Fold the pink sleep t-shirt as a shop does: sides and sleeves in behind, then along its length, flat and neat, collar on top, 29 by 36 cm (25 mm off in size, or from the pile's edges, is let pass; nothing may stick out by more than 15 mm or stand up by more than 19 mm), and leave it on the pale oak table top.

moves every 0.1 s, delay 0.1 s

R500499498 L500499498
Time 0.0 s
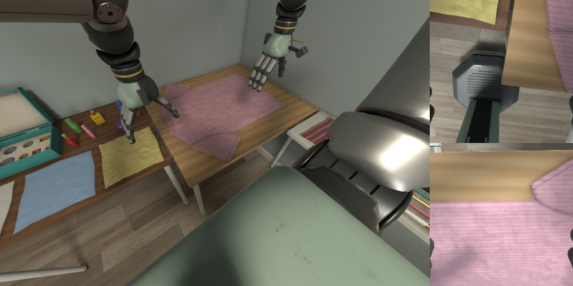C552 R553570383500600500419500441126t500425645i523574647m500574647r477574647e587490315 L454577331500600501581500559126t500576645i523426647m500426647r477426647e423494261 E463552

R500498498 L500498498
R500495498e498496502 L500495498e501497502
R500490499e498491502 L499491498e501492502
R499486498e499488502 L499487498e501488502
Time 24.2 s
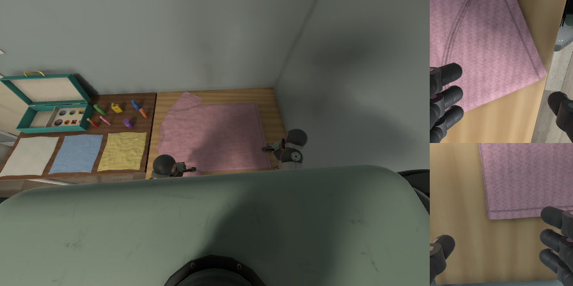C566 R578683311500600500494500600076t500447645i523541647m500541647r477541647e556632223 L456683284500600499506499400076t500552645i523459647m500459647r477459647e428625198 E496566

R501507498t500510500i500488500m500488500r500488500 L499507495t500490500i500512500m500512500r500512500
R501507498t500511500i500490500m500490500r500490500 L500507494t500490500i500506500m500506500r500506500
R500507499t500511500i500495500m500495500r500495500 L500507494t500490500i500505500m500505500r500505500
R500507499t500511500i500497500m500497500r500497500 L499507494t500490500i500504500m500504500r500504500
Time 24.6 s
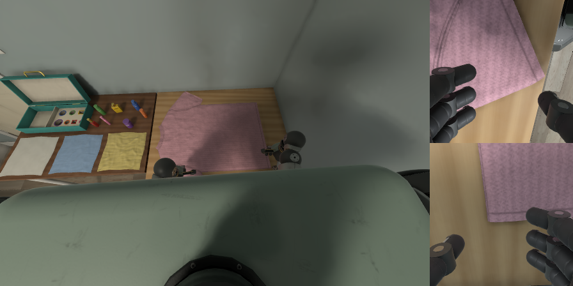C566 R578687310500600500494500600054t500458645i523530646m500530646r477530646e555632223 L456686282500600500506500400056t500542645i523468647m500468647r477468647e427624197 E496566

R500507499t500511500 L499507494t500489500
R500507499t500502500i500498500m500498500r500498500 L499507495t500498499
R500507499t500509499i500494499m500494499r500494499 L500507495500501500500t500491498i500506499m500506499r500506499
R500507499t500502500i500499500m500499500r500499500 L499507494t500498500i500501500m500501500r500501500
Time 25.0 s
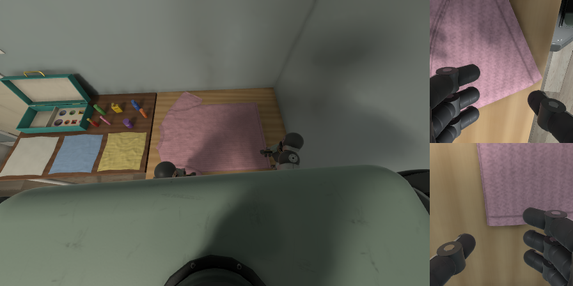C566 R578690310500600500494500600044t500466645i523527646m500527646r477527646e554632223 L456690280500600500506500400044t500534645i523472647m500472647r477472647e427623195 E496566

R500507499500501500500 L499507494t500495500
R500506499t500507499i500498500m500498500r500498500 L499507495t500494499i500502499m500502499r500502499
R500506499t500502500i500502500m500502500r500502500 L500507495t500498500i500499500m500499500r500499500
R500506499 L500506495
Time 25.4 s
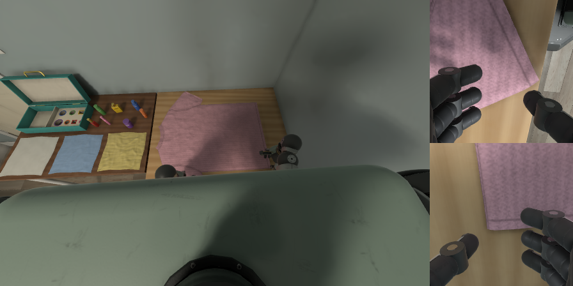C566 R578693310500600500495500600037t500471644i523526646m500526646r477526646e554632223 L456693278500600500505500400037t500529644i523474646m500474646r477474646e426622194 E496566

R500506499 L499506495
R500506499 L499506496
R500505499 L499505496i500499500m500499500r500499500
R500505499 L500505496
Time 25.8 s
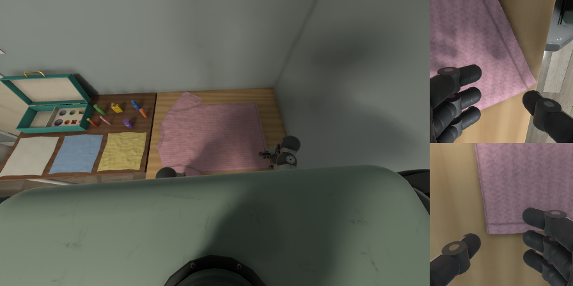C566 R578696310500600500495500600040t500471644i523528646m500528646r477528646e554632223 L455696276500600499505499400039t500530645i523473647m500473647r477473647e425621193 E496566

R500504499 L500504496
R500504499 L500504496
R500504500 L500504497
R500503500 L500503498
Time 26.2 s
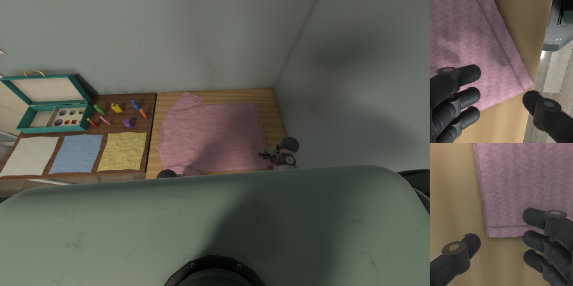C566 R578698310500600500495500600040t500471644i523528646m500528646r477528646e553632223 L455698275500600499505500400040t500530645i523472647m500472647r477472647e425620192 E496566

L500501498
L500500499
hold
hold
hold
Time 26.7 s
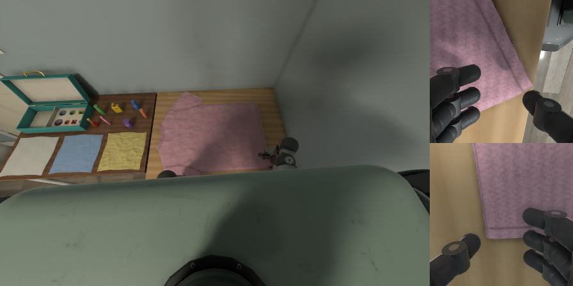C566 R578698310500600500495500600040t500471644i523528646m500528646r477528646e553632223 L455698274500600499505499400040t500530645i523472647m500472647r477472647e425620192 E496566

hold
R501500499
hold
R500500500
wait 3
R500502500 L500502499
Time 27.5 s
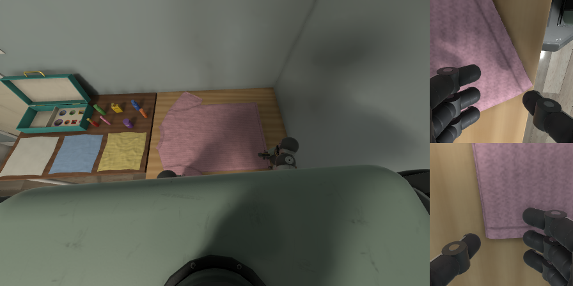C566 R579698310500600500495500600040t500471644i523528646m500528646r477528646e553632223 L455698274500600500505500400040t500530645i523472647m500472647r477472647e425620192 E496566

R500504501 L500505499
R500506501 L500506500
R499507502 L500507500
R499508502 L500508499
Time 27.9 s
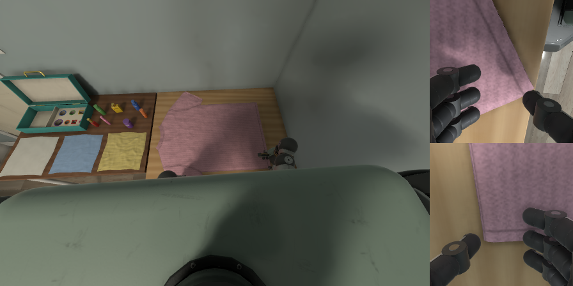C566 R579701310500600500495500600040t500471644i523528646m500528646r477528646e553632224 L455700274500600500505500400040t500530645i523472647m500472647r477472647e425621192 E496566

R499509502 L500509499
R499509502 L500509500
R499509502 L500509499
R499509502 L500509499
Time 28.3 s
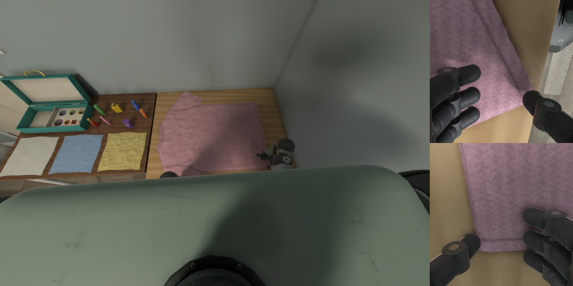C566 R578705312500600500495500600040t500471644i523528646m500528646r477528646e553633226 L455705274500600499505499400040t500530645i523472647m500472647r477472647e426621193 E496566

R499508502 L500508499
R499506502 L500506500
R500505501 L500505500
Rr500501501
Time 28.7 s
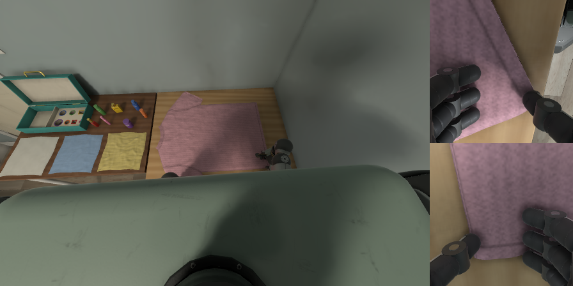C566 R578708313500600500495500600038t500471644i523527646m500527646r477526645e554633227 L455708274500600499505499400040t500530645i523472647m500472647r477472647e426622194 E496566

R500504499500500500500i500501501m500501501 L500501500
hold
Rr500503502
Ri500502502m500502502 L500501500500500500500
R500503499i500503502m500503502r500504502
Rr500505502 L500502499
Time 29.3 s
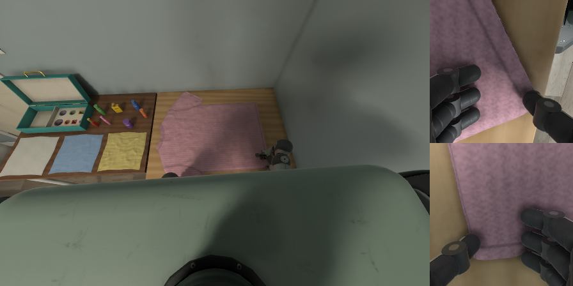C566 R578708313500600501495499600038t500471644i523526646m500526646r477526646e553633227 L455708275500600500505500400040t500530645i523472647m500472646r477472646e426622194 E496566

R500503499 Lt500500501m500499500r500499500
Ri500504501m500504501 Li500499500
Rr500505501 L500502500
Rm500504500
Ri500504500
Rt500501501i500499500m500499500r500500501 Lt500498500i500501500m500501500r500501500
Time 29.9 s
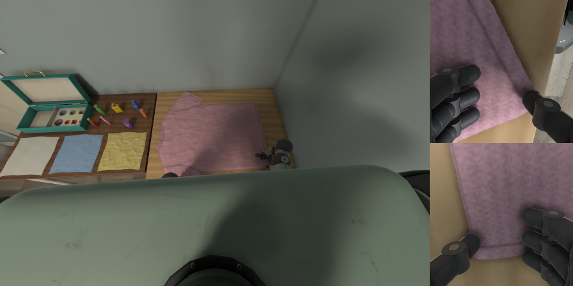C566 R578707313500600501495499600039t500471644i523527647m500528647r477528647e553633227 L455708275500600500505500400040t500529645i523472646m500472646r477472646e426622194 E496566

R500504501t500504501i500495500m500495500r500495500 L500503501t500495500i500505500m500504500r500504500
R499504502i500495500r500495500 L500503502
R499503502t500505500i500495500m500495500r500495500 L500502503t500494500m500504500r500504500
R500503501t500506500i500495500m500495500r500495500 L500502503t500495500i500505500m500504500r500504500
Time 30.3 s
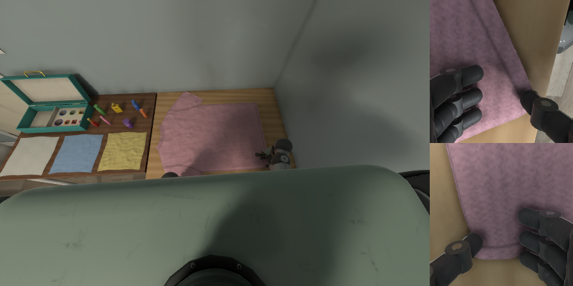C566 R578707314500600501495499600032t500474645i523523646m500523646r477522646e554633228 L455708275500600500505500400033t500526645i523476646m500475646r477475646e427622194 E496566

R500503501t500506499i500495500m500495500r500496500 L500503503t500495500m500504500r500504500
R499503501t500506499i500496500m500495500r500496500 L500503503t500495500i500504501m500504501r500504501
R499503501t500505499i500496500m500496500r500496500 L500502503t500495500i500504501m500504501r500504501
R500503501t500505500i500496500m500496500 L500502503t500495500i500504500m500504500r500504500
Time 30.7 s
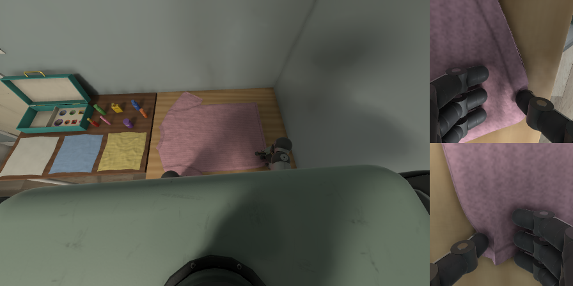C566 R578708315500600501495499600021t500479645i523518646m500518646r477518646e554633229 L455708276500600500505500400025t500522645i523480647m500480646r477480646e427623195 E496566

R500503501i500496501m500496501r500497501 L500503503t500495500i500505500m500505500r500505500
R500503501t500504501i500496501m500496501r500497501 L500503503t500495500i500505500m500505500r500505500
R500503501t500504501i500496501m500496501r500497501 Lt500495500i500505500
R500503501t500505500i500495500m500495500r500496500 L500503502t500495500i500505500m500504500r500504500
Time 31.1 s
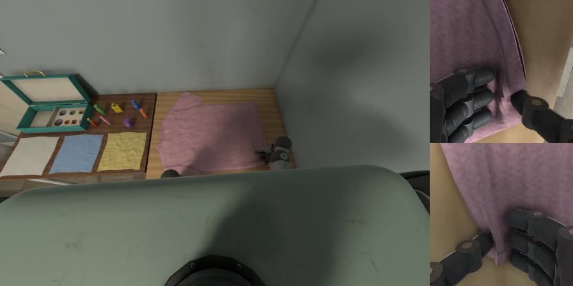C566 R578707317500600501495499600012t500484645i523513646m500513646r477513646e554634230 L455708278500600500505500400014t500517645i523486647m500485646r477485646e428623196 E496566

R500503501t500506500i500495500m500495500r500496501 L500503503t500495500i500505500m500505500r500504500
R500503501t500506500i500495500m500495500r500496501 L499503503t500495500i500505500r500504500
Rt500506499i500495500m500495500r500496500 Lt500496500i500505500m500504500r500504500
Rt500506499i500495500m500495500r500496500 Lt500496500i500505500m500504500r500504500
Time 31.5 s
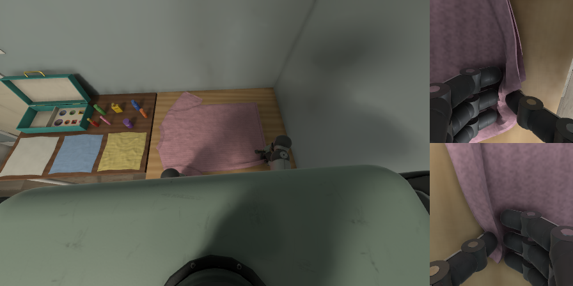C566 R578707318500600501495499600003t500488646i523508647m500509647r477508646e555634231 L455708279500600500505500400005t500513645i523491646m500490646r477490646e429624197 E496566

Rt500502499i500495500m500494500r500496500 Lt500496500i500505500m500504500r500504500
Ri500495500m500499499r500496500 Lt500496500i500505500m500504500r500504500
Ri500495500r500495500 L500503499t500501500i500505500m500505500r500504500
Rm500500499r500495500 Li500505500m500506500r500504500
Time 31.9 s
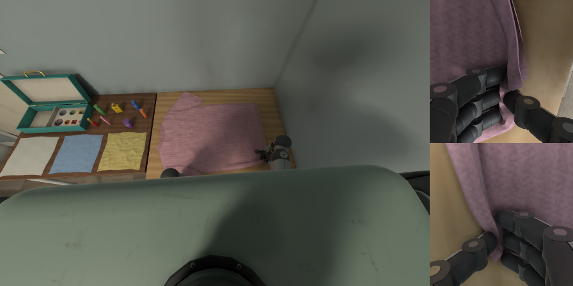C566 R578707318500600501495499600003t500488646i523503647m500508647r477505646e555634231 L455708279500600500505500400001t500511645i523495647m500492647r477494646e429624197 E496566

Rt500510496i500496498m500494498r500497498 Lm500501500r500505501
Rt500519491i500493496m500489496r500493496 L500503498r500505500
Rt500526486i500489494m500485494r500490494 Lt500490496i500505497m500506497r500503498
Lt500482491i500509495m500511495r500507495
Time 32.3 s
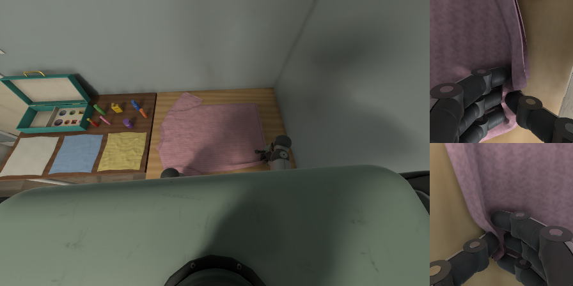C566 R578707318500600500495500600001t500490645i523499645m500509647r477500644e555634231 L455708279500600500505500400001t500512645i523499647m500494647r477498647e429624197 E496566

R500503498r500495497 Lt500476487i500512493m500514493r500509494
Ri500493496r500498499
Li500506497
hold
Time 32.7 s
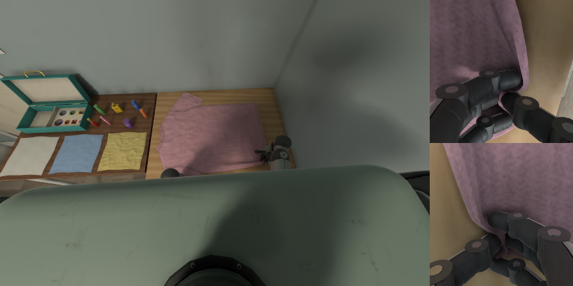C566 R578707318500600501495499600001t500491645i523497644m500510647r477493641e555634231 L455708279500600500505500400000t500509644i523508642m500491647r477507641e429624197 E496566

Lm500517494r500501500
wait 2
R500499499 L500493500
R500496500 L500483501
R501493501m500482493 L500476503t500482490
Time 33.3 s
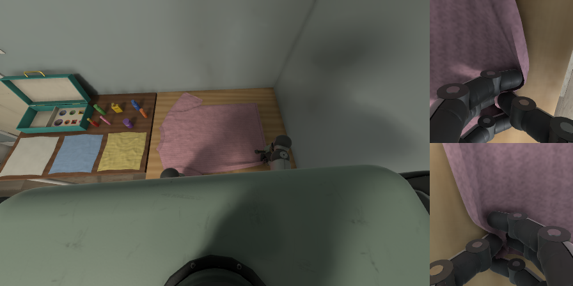C566 R577707318500600500495500600000t500493644i523497644m500511648r477493641e555634231 L455706279500600500505500400000t500504642i523508642m500489648r477507641e429624196 E496566

R501492501i500493496 L499474505
R501491502 L499471508m500521491
R500491503m500480492 L499470512i500503499
R499491504498500500500 L499470517r500501500
